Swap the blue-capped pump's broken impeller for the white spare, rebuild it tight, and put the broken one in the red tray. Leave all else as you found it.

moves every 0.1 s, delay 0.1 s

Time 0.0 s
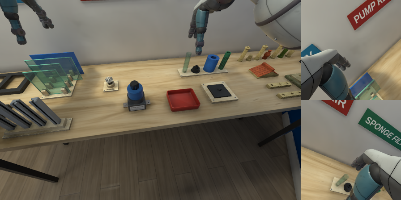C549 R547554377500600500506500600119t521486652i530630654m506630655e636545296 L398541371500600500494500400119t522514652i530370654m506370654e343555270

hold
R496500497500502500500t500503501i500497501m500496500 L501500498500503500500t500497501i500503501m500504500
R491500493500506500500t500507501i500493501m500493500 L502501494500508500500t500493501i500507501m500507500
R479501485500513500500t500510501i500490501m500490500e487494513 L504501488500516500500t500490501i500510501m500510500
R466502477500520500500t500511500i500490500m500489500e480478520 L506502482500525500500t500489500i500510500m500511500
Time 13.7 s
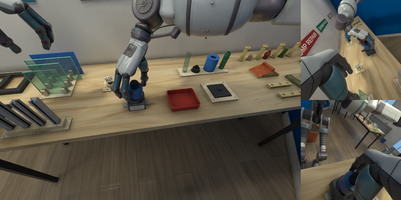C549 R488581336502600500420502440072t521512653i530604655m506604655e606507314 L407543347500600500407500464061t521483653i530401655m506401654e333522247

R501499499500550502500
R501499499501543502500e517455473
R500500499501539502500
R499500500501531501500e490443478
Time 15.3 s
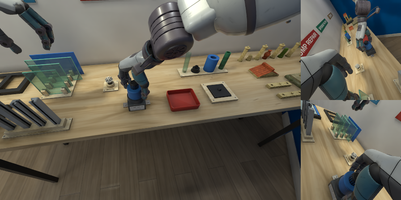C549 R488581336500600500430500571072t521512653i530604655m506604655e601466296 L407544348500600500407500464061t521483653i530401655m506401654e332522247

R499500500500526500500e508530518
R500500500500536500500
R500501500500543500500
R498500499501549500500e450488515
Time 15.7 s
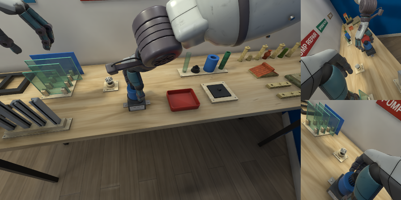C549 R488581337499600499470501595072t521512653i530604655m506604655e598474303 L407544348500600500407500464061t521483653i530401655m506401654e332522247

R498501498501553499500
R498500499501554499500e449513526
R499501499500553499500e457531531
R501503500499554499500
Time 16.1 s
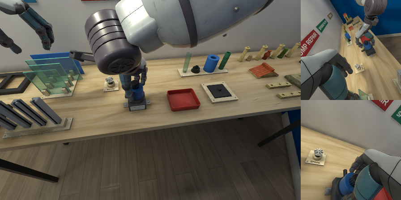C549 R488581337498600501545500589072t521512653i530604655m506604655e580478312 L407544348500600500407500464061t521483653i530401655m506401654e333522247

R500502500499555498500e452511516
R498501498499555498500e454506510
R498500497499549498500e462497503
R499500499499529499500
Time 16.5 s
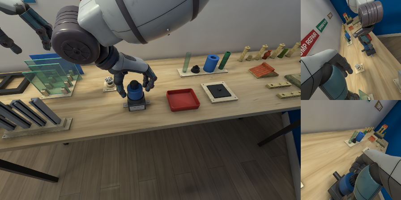C549 R488581336499600501594500534072t521512653i530604655m506604655e564481317 L407544348500600500407500464061t521483653i530401655m506401654e333522247

R500499500499510499500
hold
hold
Rt500503500i500497500m500497500
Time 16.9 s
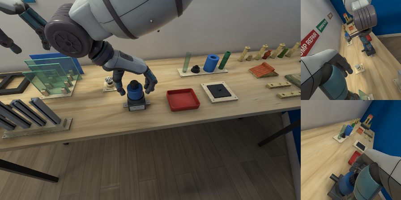C549 R488581336500600500597500525072t521512653i530604655m506604655e561480316 L407544348500600500407500464061t521483653i530401655m506401654e332522247

R499501500t500506500i500495500m500495500
R500501500500499500500i500495500m500495500
Rt500505500i500495500m500495500
Rt500504500i500495500m500495500
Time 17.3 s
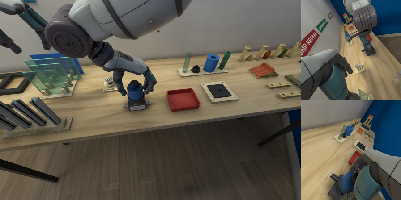C549 R488581336500600500596500526061t521517653i530599655m506598655e561480316 L407544348500600500407500464061t521483653i530401655m506401654e333522247

R500500500500499500500t500504500i500495500m500495500
Rt500504500i500495500m500495500
R500500500500497500500t500499500i501500500m500495500
R500500500500489500500m500499500
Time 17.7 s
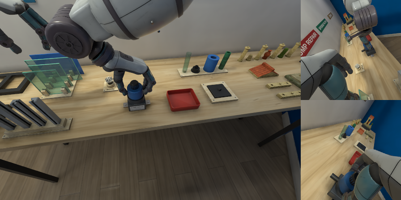C549 R488581336500600500596500528054t522520653i530595655m506593655e561480316 L407544348500600500407500464061t521483653i530401655m506401654e333522247

R500500500500479500500t501515498i500490498m500496498
R500500501500465500500t502533493i499479496m501490497
R500499500500453500500t504544487i499472493m501485495e539509499
R500499500500446501500
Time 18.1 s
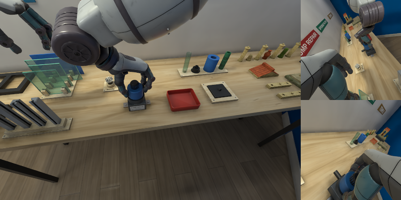C549 R488581336501600500573500569050t521522653i530593654m506592654e571481316 L407544348500600500407500464061t521483653i530401655m506401654e333522247

R501499501500445501500t504543487i499471492m501483495
R501499501500445501500e560505485
R501499501500445501500i499472493
R501499501500447501500e562514481
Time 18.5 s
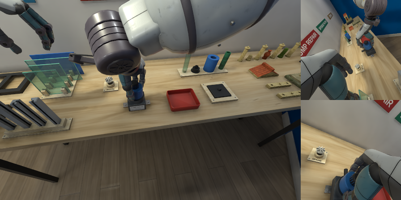C549 R488581336501600499502500600049t521522653i530592654m506591654e594485311 L407544348500600500407500464061t521483653i530401655m506401654e333522247

R501499501500449501500
R501499501500454501500e546515482
R501499501500459501500e535511484
R501499501499463501500
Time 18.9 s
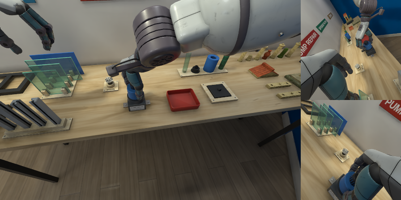C549 R488581336502600501440501580049t521522653i531592654m506591654e612490304 L407544348500600500407500464061t521483653i530401655m506401654e333522247

R501499502499466501500e519504490
R501499502499469501500
R501499502499471501500
R500499502499471501500e514538506
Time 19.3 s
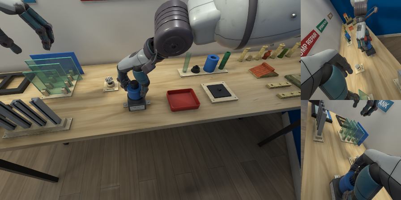C549 R488581336501600501410500544049t522522653i531592654m506591654e618493302 L407544348500600500407500464061t521483653i530401655m506401654e333522247

R500499502499470501500e513559512
R501499501499469501500
R500499501499468500500
R500499501499465500500
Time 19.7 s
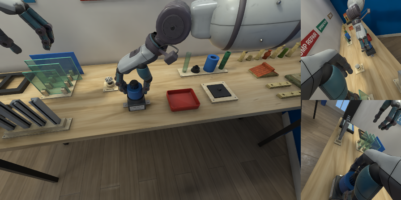C549 R488581336500600501400500501049t522522653i531592654m506591654e621513307 L407544348500600500407500464061t521483653i530401655m506401654e332522247

R500499501499460500500
R500499501499456499500e471528522
R500499501499451499500
R499498501499447499500e453515526
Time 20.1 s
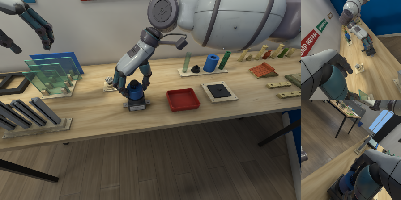C549 R488581336500600501418500443049t522522653i531593655m506591654e611526315 L407544348500600500407500464061t521483653i530401655m506401654e333522247

R500498501499445499500
R499499501500445498500e445499523
R499499501500445498500e446489519
R499498500500444498500e446486516
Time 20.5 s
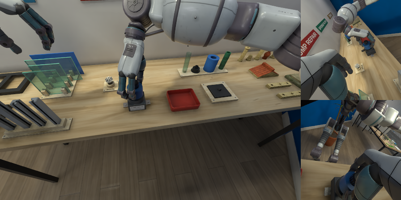C549 R488581336499600500482500402049t522522653i531592655m506591654e590527324 L407544348500600500407500464061t521483653i530401655m506401654e333522247

R499499500500444498500e449471511
R499499500500450498500e456450504 Le500501500
R499498500501469498500e471458500
hold
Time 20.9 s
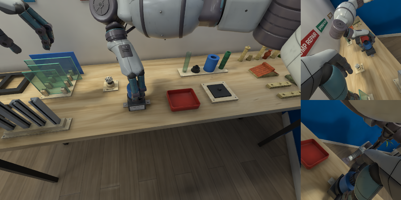C549 R488581336500600500547500411049t522522653i531593655m506591654e575514326 L407544348500600500407500464061t521483653i530401655m506401654e333522247

hold
R500499500500500500500
R499499500
hold
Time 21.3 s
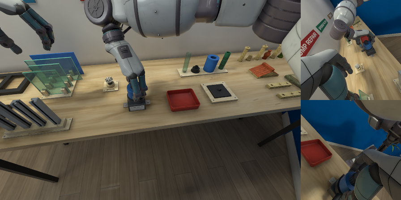C549 R488581336500600500548500412049t522522653i531593655m506591654e573513326 L407544348500600500407500464061t521483653i530401655m506401654e333522247

hold
Rt504541488i499473493m501485496
Rt502521496i499487497m500493498
R499499500500501500500t500499500i499500500m500499500
Ri500501500m500501500
R500499500500501500500
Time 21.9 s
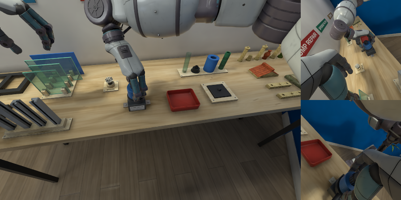C549 R488581336500600500547500412052t522521653i531594655m505592655e573513326 L407544348500600500407500464061t521483653i530401655m506401654e333522247

Rt499500500i500500499
R500500500500502500500t500499500i500501500m500501500
R500500500500509500500t500495499i500505500m500505499e504499499
R500500500500518500500t500492499i499509500m500509499
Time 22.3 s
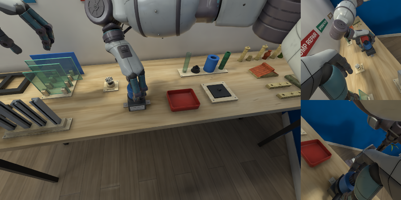C549 R488581336500600500545500411055t522519653i531596654m506594655e574513326 L407544348500600500407500464061t521483653i530401655m506401654e333522247

R500500500500533500500t500492500i499510500m500510500e523500495
R501500500500547501500t500496500i499505500m500506500e537499491
R502499500500554501500e546497487
R502500500500556501500t500501500i500498500e551496483
